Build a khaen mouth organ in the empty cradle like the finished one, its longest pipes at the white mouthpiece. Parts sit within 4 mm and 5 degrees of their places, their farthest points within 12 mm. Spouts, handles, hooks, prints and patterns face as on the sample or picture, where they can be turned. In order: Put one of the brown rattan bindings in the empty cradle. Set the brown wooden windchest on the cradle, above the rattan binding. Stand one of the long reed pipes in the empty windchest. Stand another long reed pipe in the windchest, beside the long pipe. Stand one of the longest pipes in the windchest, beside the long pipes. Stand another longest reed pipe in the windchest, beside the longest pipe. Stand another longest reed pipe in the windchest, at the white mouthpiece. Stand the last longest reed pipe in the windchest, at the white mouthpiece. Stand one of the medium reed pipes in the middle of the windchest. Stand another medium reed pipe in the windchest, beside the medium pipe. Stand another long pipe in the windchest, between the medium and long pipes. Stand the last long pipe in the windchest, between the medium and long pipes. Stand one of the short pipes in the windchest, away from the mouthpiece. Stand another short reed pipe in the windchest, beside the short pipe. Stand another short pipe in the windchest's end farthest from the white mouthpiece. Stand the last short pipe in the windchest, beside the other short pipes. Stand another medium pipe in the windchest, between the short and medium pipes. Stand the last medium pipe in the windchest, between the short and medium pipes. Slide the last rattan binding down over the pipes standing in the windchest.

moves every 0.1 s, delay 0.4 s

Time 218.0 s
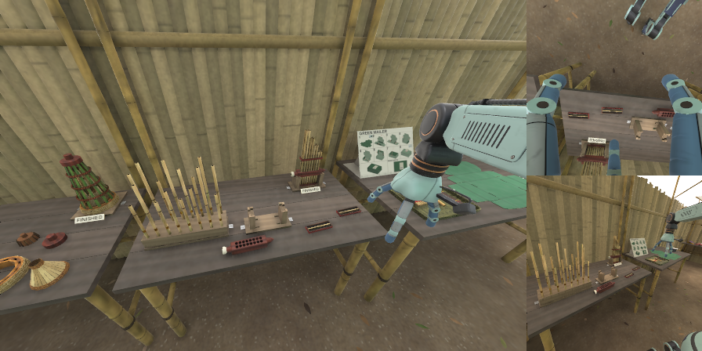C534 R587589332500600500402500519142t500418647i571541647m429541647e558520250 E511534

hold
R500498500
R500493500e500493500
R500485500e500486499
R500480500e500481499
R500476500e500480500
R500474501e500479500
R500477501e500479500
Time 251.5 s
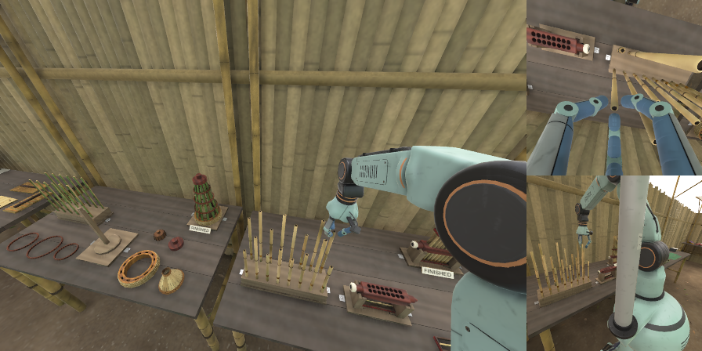C534 R562628353500600500413500549022t500482647i517510646m483510646e555528274 E511534

Rt500505500i496498500m504498500
R500499500t500501499i498499499m501499499
R500491500t500508496i490494494m510494494
R500481500t500514491i481489487m519489487
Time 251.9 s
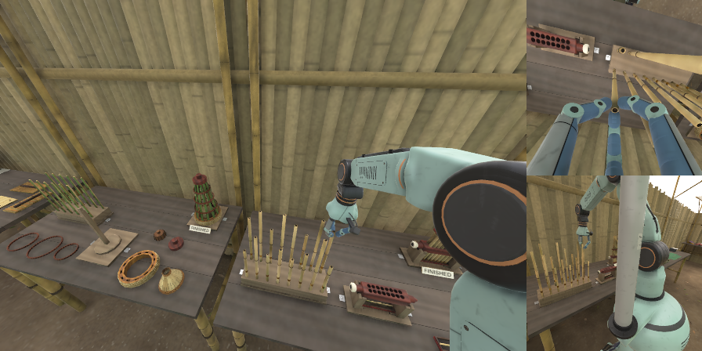C534 R562629353500600500413500549011t500488647i512507647m488507647e555528274 E511534

R500468500t500519488i477487483m524487483
R501459499t500518489
R508454496500499500500t500517490i478487484
R516457492
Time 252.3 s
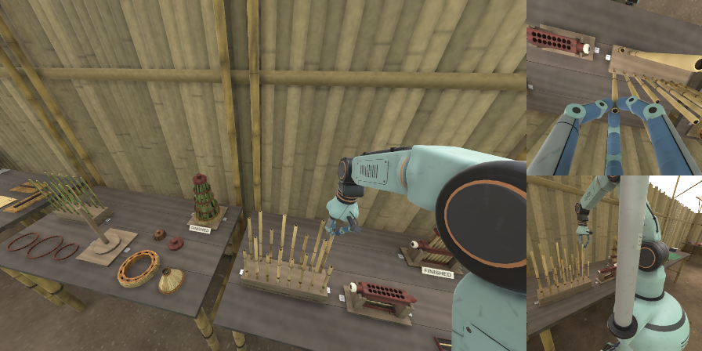C534 R562626352500600500413500549007t500490647i510506646m489506646e555528274 E511534

R527463487500499500500
R536471483500498500500
R543484480
R547495477500499500500
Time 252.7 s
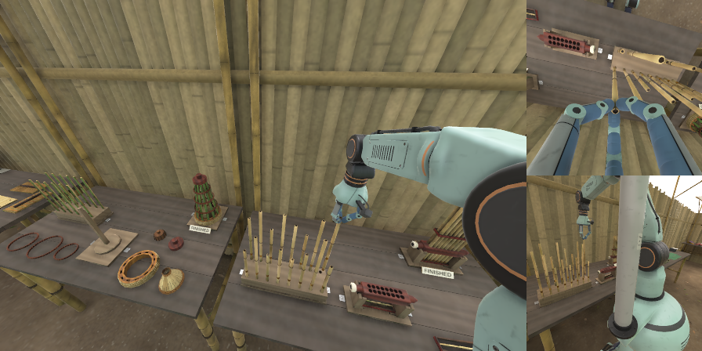C534 R565606351500600500412500548005t500491646i510506646m489506646e555523266 E511534

R548500477499499500500
R548501477499498499500
R544501479
R539501480500499499500
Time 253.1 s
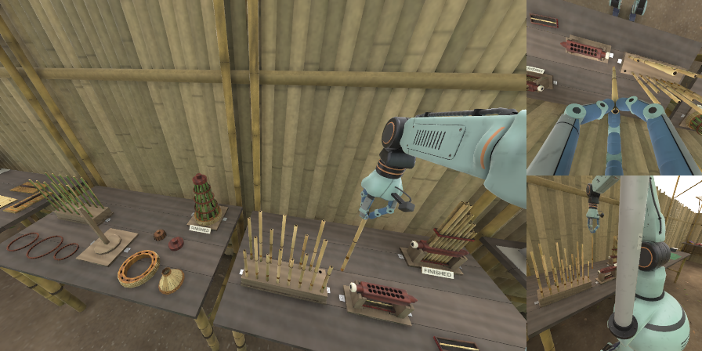C534 R580598344500600501412499547005t500491646i510506646m490506646e558521261 E511534

R530501485
R520500491
R509500496
hold
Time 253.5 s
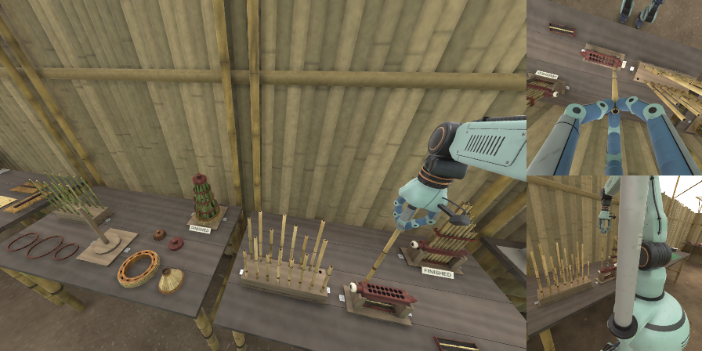C534 R602598332500600500410500545005t500491646i510506646m490506646e564519256 E511534

hold
hold
hold
hold
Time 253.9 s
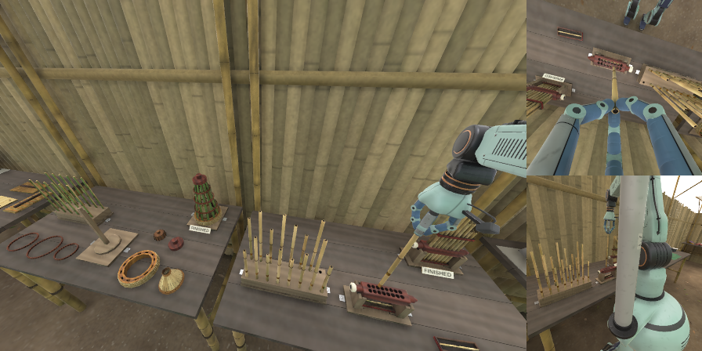C534 R608598330500600500410500544005t500491646i510506646m490506646e565519255 E511534

hold
R502503500500499501500
R503506499501499502500
R502507499
R501507499
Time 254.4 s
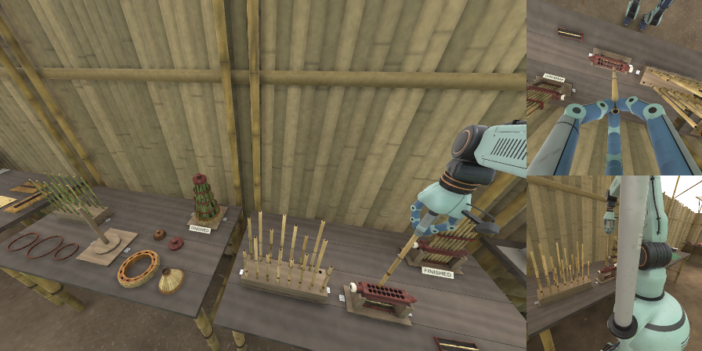C534 R608598330500600500410500544005t500491646i510506646m490506646e565519255 E511534

R500508500
R500508500
Rt500516490m524489483
hold
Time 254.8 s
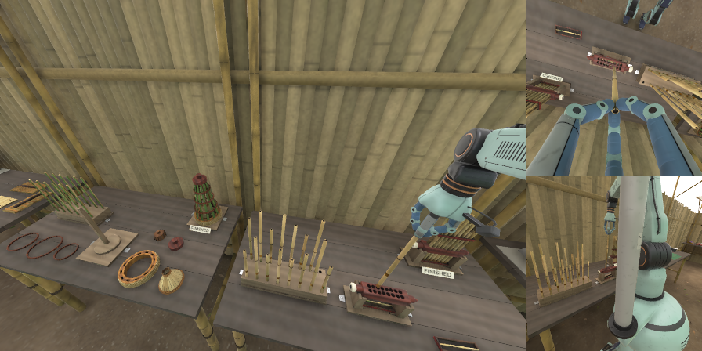C534 R608601330499600501410498544005t500491646i510506646m490506646e566520256 E511534

hold
R500510500
R500520500
R500529500
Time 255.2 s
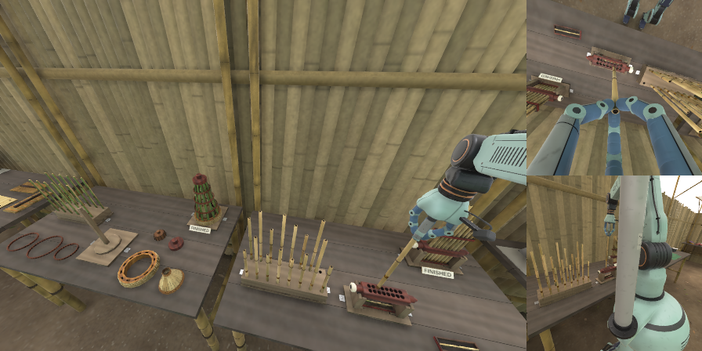C534 R608603330499600501410498544005t500491646i510506646m490506646e566520256 E511534

R500534500
R500537500
R500537500
R500532500
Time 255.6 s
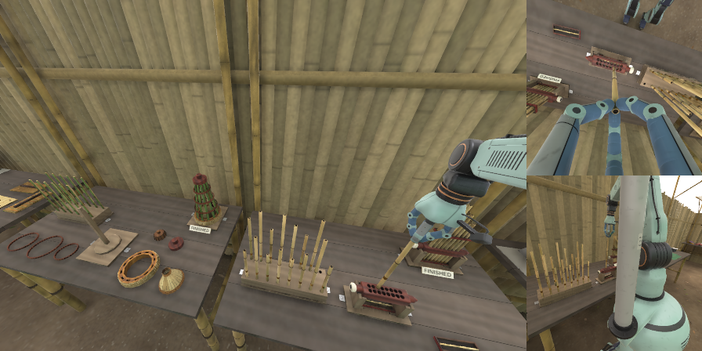C534 R608608330499600501410498544005t500491645i510506646m490506645e567521258 E511534

R500527500
R499520500
R500513501
R500508500
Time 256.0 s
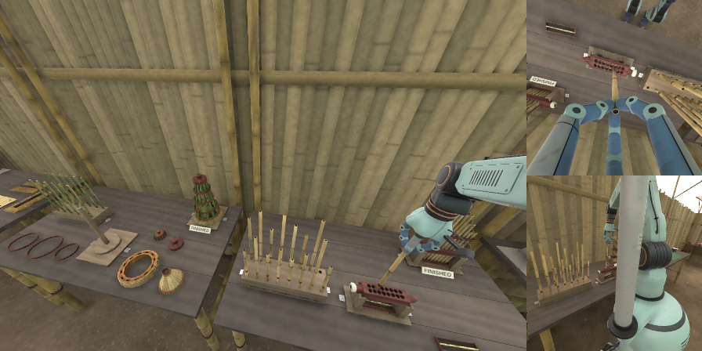C534 R609622330499600501410498544005t500491645i510506646m490506645e569523262 E511534

hold
Rt500515491m523489484
hold
Rt500512494i483490489m518491489
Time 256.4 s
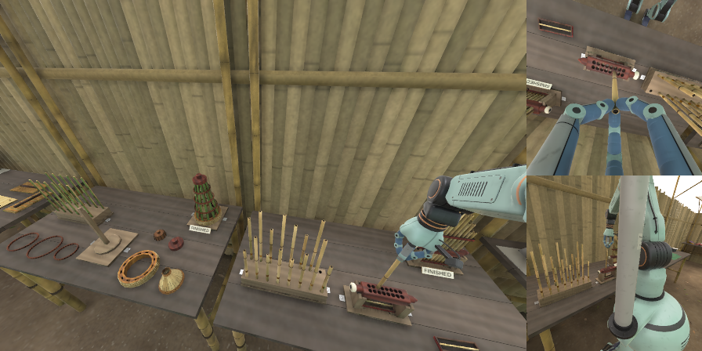C534 R608629330499600501410498543005t500491645i510506646m490506645e570524264 E511534

R500502500t500504498i494497497m506497497
R500500500t500499500i501500500m499500500
Rt500497500i502501500m498502500
R500499501t500495500i504502500m496502500
R499490501t500486500i510506500m490506500
R498479501t500488500i510506500
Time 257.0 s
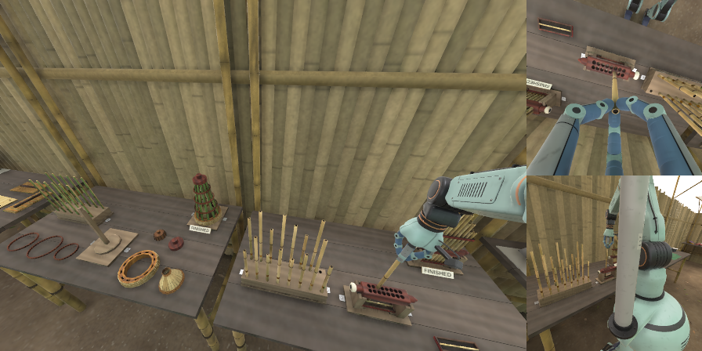C534 R608629330499600501410498543008t500490646i511507646m489507646e570524264 E511534

R492469502i506503501m494503501
R483466506500498500500t500498501m498501501
R470474511499493500500
R458485515499489500500
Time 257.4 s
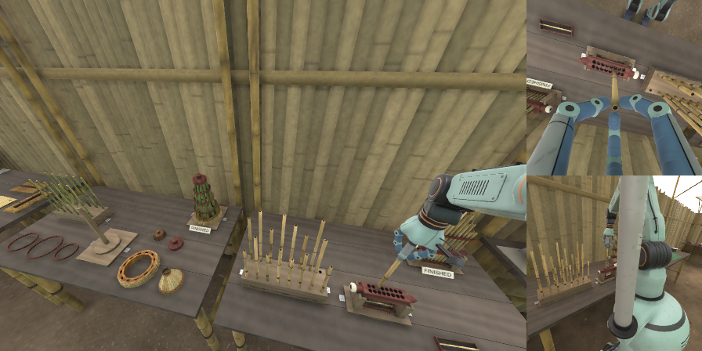C534 R608624330499600501410498544028t500478646i519511646m481511646e569523262 E511534

R451493518500488500500
R449497519500488500500
R449498519500488500500
R449498519500489500500
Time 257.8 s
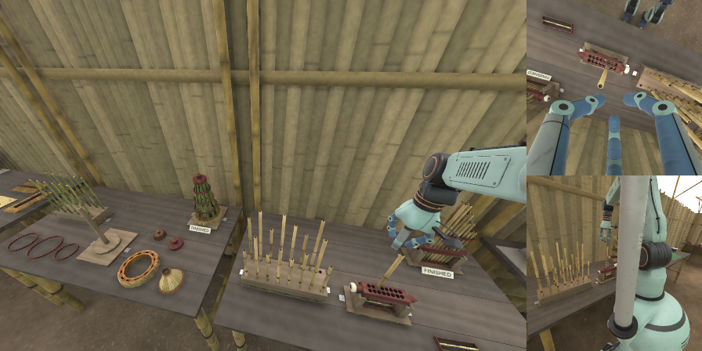C534 R596613334499600500406499535032t500476647i521512647m479512647e563521259 E511534

R449498518500489501500
R449498518500488501500
R449498519500488501500
R448498519500488500500
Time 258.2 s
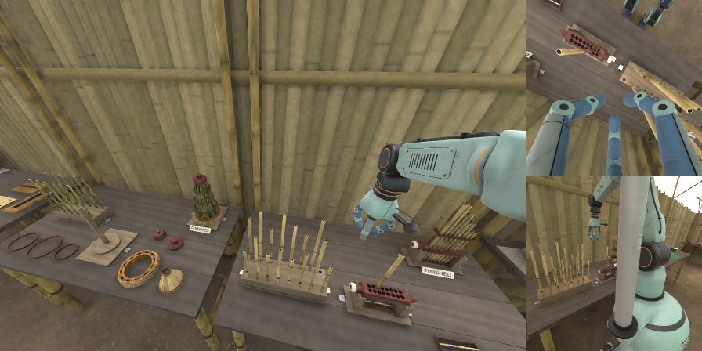C534 R576612342500600500402500520032t500476647i521512647m479512647e559521261 E511534

R449498519501489500500
R450498518501489501500
R455501516500489501500
R464506513500491500500
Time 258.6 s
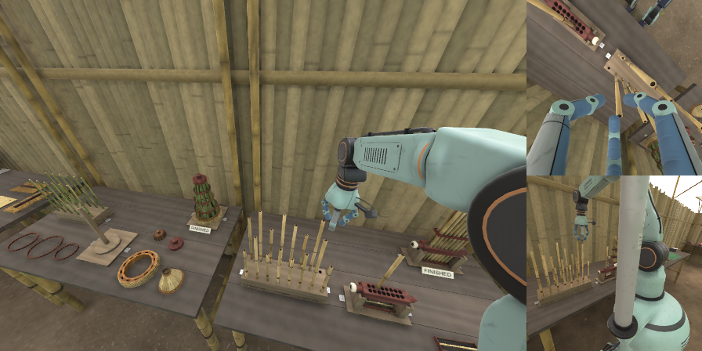C534 R554611350500600499400500502032t500476647i521512647m479512647e553523266 E511534

R477518509500495500500
R489529504
R497529501
R500522500
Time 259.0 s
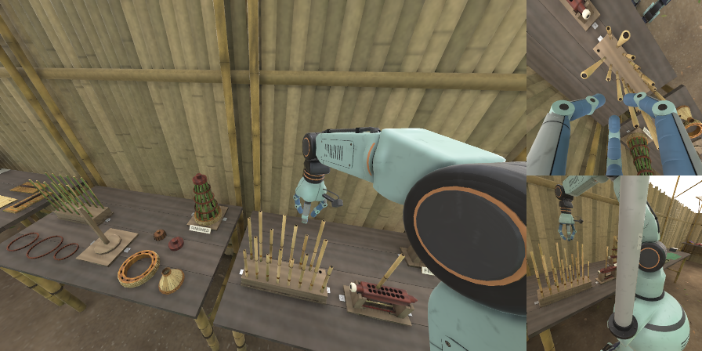C534 R531612358501600500401501484032t500476647i521512647m479512647e544528274 E511534

R501512500
R500504500
hold
hold
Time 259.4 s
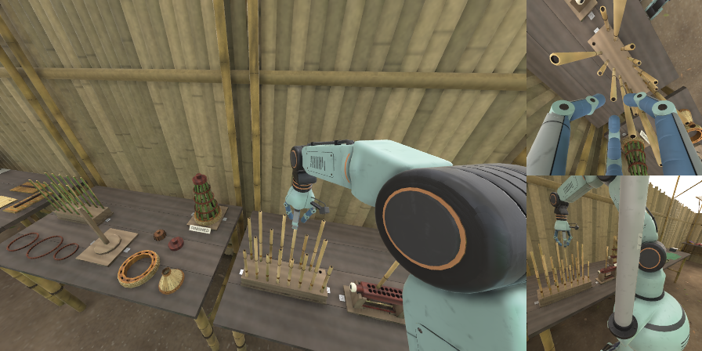C534 R528622359501600499401500483032t500476647i521512647m479512647e542531278 E511534

hold
R500505500t500506500i495497500m505497500
R501510501
R501512501t500506500i495497500m505497500
R500510500t500506500i495497500m505497500
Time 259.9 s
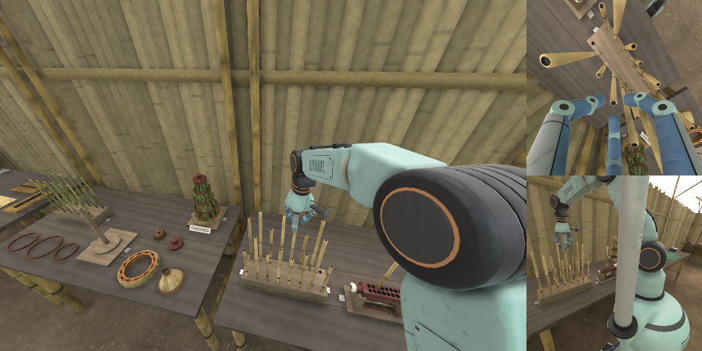C534 R528624359500600500401500483032t500476647i521512647m479512647e542531279 E511534

R500506500t500506500i495497500m505497500
Rt500506500i494497500m505497500
R500500500t500506500i494497500m505497500
Rt500506499i494497499m505497499
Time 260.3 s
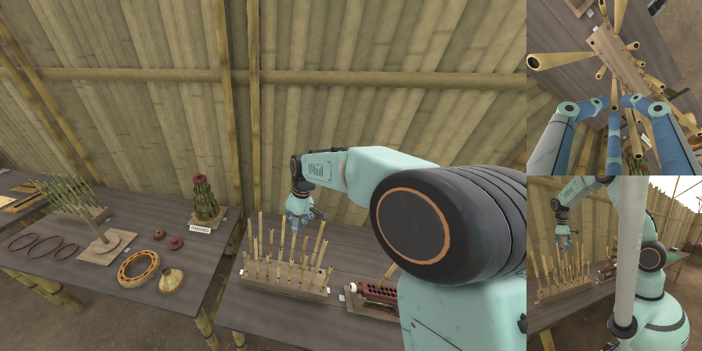C534 R528628359500600500401500483020t500483647i516509647m484509647e542532280 E511534

Rt500505497i494497496m506496496
R500499500t500511493i485491490m515491490
R500491500t500517489i477487483m523487483
R500482500t500518488i476486482m524486482
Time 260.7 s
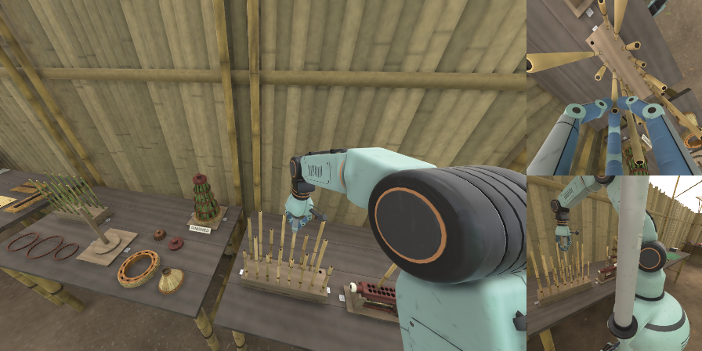C534 R528629359500600500401500483009t500489648i511506648m488507648e542533280 E511534

R500471500t500518489i476487483m524487483
R500463499t500517490
R502465497
R504470492500499500500i476488483
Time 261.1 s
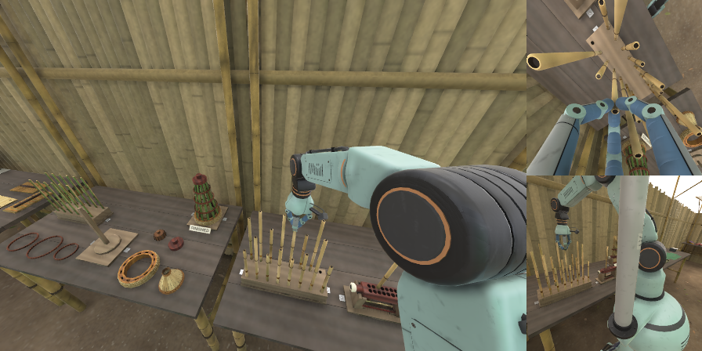C534 R528626359500600500401500483006t500491646i510505646m489506646e542532279 E511534

R510480482
R518486473500499500500
R528489472500499500500
R537489475500498500500
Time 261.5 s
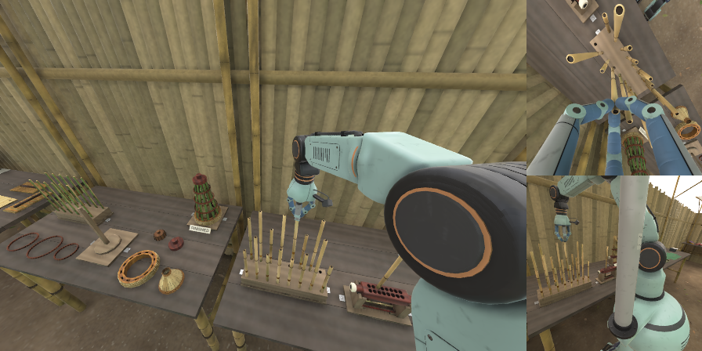C534 R529610358500600500402500483005t500491646i510505646m490506646e543528274 E511534

R543489483
R547489488499498500500
R549489489499498500500
R549489486500498500500
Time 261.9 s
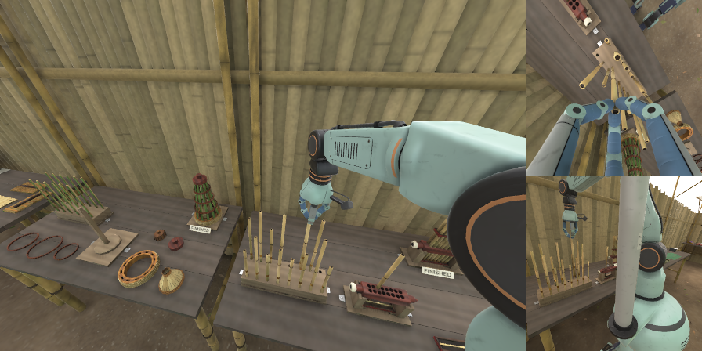C534 R541605347500600501402500481005t500491646i510505646m490506646e548521262 E511534

R548491482
R547495479500498499500
R546498478i475489483
R547500477499498499500
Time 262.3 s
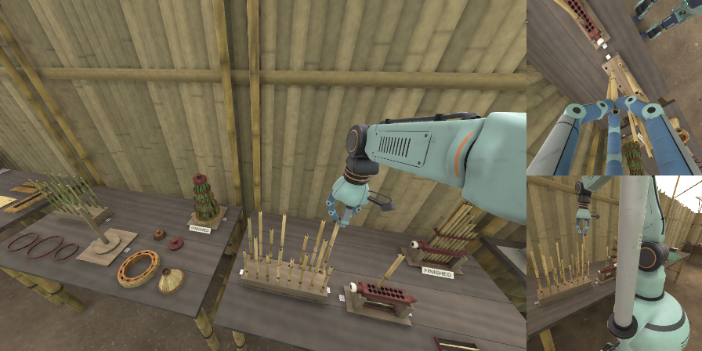C534 R562600341499600500402499478005t500491646i510505646m490506646e554518255 E511534

R547501477
R546501478500499500500
R542501480500498500500
R537501482
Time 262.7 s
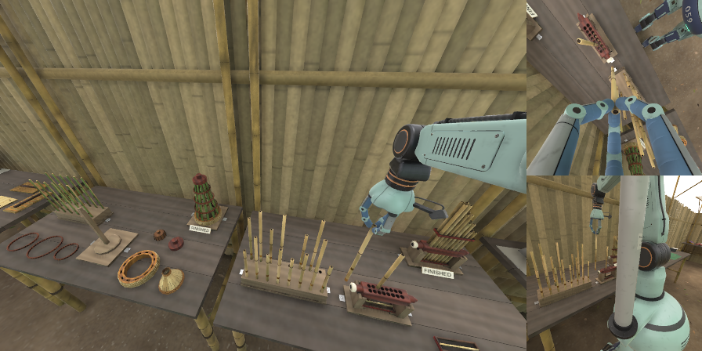C534 R582599331499600500403499475005t500491646i510505646m489506646e557516250 E511534

R527501487
R519500491
R509500496
hold
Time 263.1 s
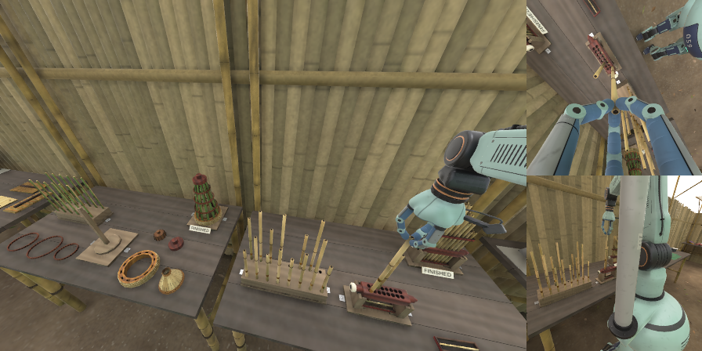C534 R601599322498600501404499473005t500491646i510505646m489506646e560516248 E511534

R500500500500499499500
hold
hold
hold
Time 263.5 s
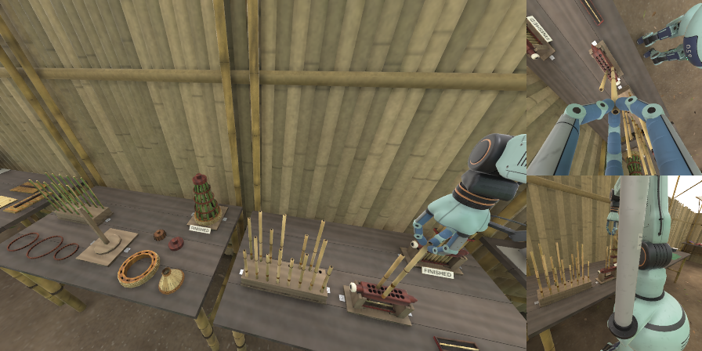C534 R606599319499600500404499473005t500491646i510505646m489506646e561516247 E511534

hold
R502500508499500501500
R504501515498500502500t500516491i475489482
R504502516498500502500
R503503512499500502500
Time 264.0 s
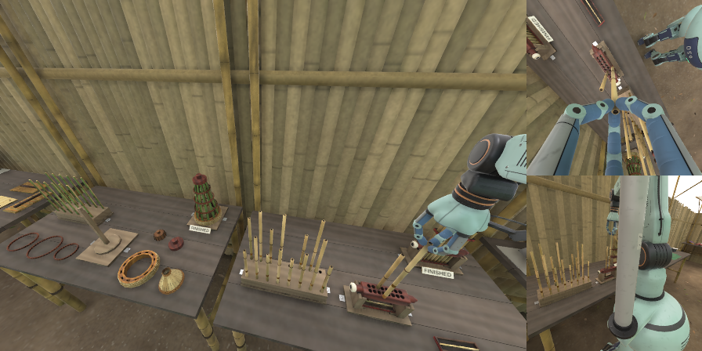C534 R606599319499600500404500472005t500491646i510505646m489506646e561516247 E511534

R501505506
R500507502
R500508500
R500508500
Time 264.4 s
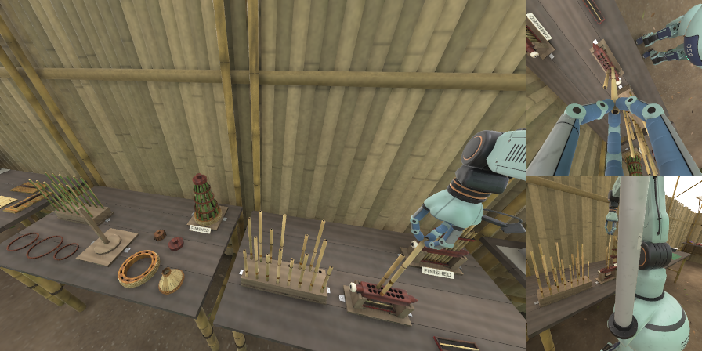C534 R607600325497600498404497472005t500491646i510505646m489506646e565519253 E511534

R500507500
hold
Ri475490483m525488483
hold
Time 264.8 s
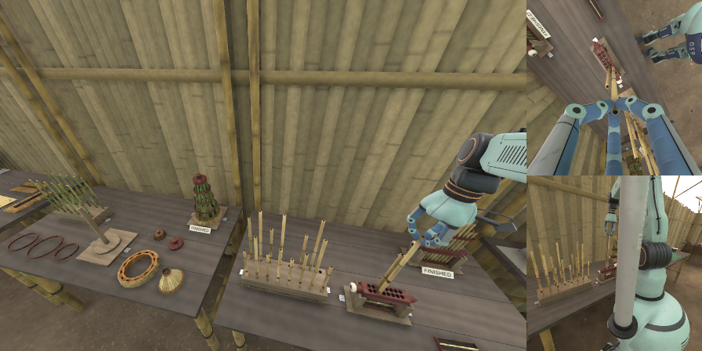C534 R607602326496600498404496472005t500491646i510505646m489506646e566519255 E511534

hold
R500503500
R500499500
R500496500
R500494500
R500495500
hold
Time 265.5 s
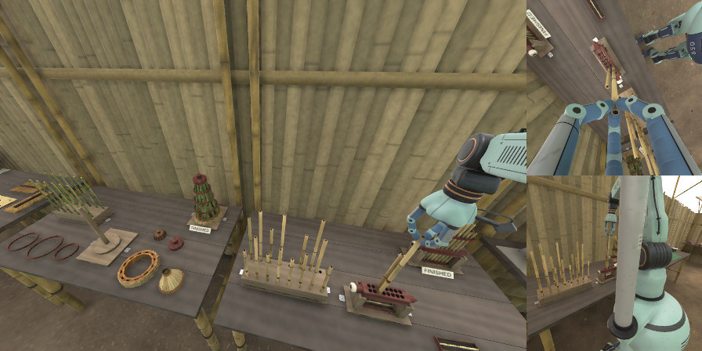C534 R607601326496600498404496472005t500491646i510505646m489506646e565519254 E511534

hold
hold
hold
R500503499501500499500
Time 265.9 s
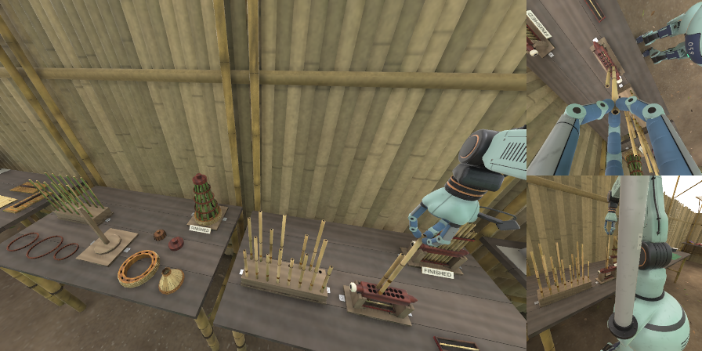C534 R607600326496600498404496472005t500491646i510505646m489506646e565519254 E511534

R501506499502500499500
R500508499
R500508500
hold
R500502500
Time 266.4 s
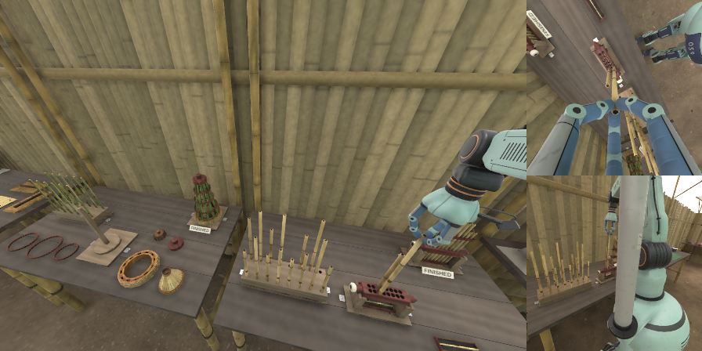C534 R607601326497600499404497472005t500491646i510505646m489506646e565519253 E511534

hold
hold
R500510500
R500520500t500515491i474491483m525488482
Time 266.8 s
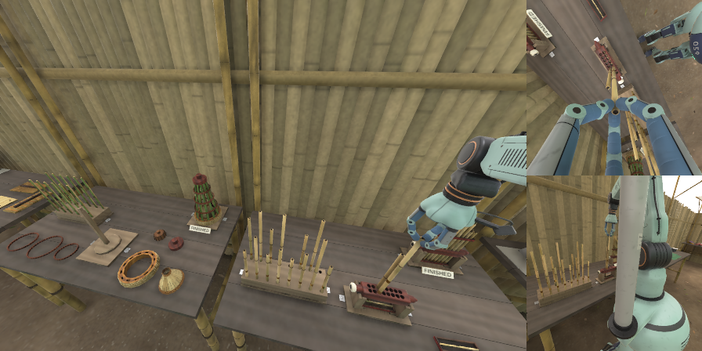C534 R608603326497600500404497472005t500491646i510505646m489506646e565519254 E511534

R500529500
R500535500
R500537500
R500537500
R500533500
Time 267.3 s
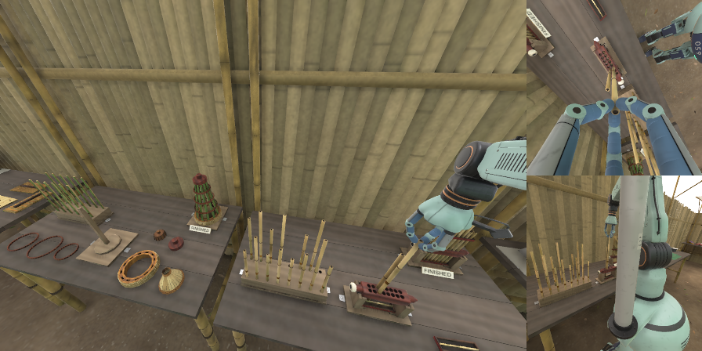C534 R608608326497600500404497472005t500491646i510506646m489506646e566519255 E511534

R500526500
R500520500
R500514500
R500508500
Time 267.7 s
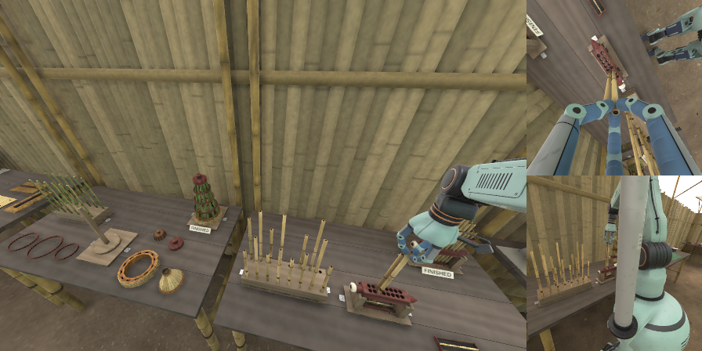C534 R608621326497600500404497472005t500492645i509506646m489506646e568521259 E511534

hold
hold
hold
R501500500t500508496i486495493m514494492
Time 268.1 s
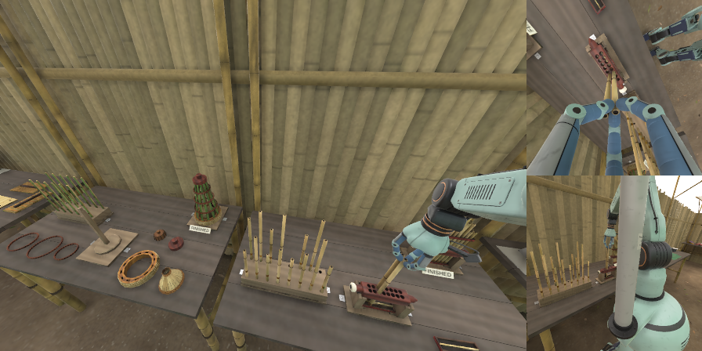C534 R608629326497600500404497472005t500492645i509506646m489506646e569523261 E511534

R501499500t500499500i499500500m501500500
R500499500t500498500i502501500m498501500
R500498500t500496500i503502500m497502500
R499490500t500489500i508505499m492505499
R497480502t500487500i510506499m490505499
R488477506i507504500m494503500
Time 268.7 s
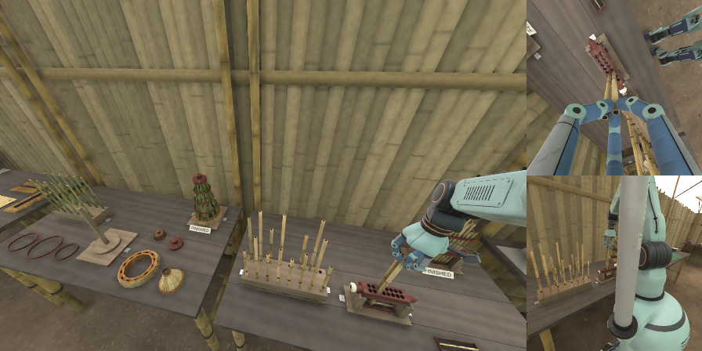C534 R608629326497600500404497472008t500490646i511507647m488507647e569523261 E511534

R477478511500500499500t500496501
R465484518
R456490523
R451494525500500500500
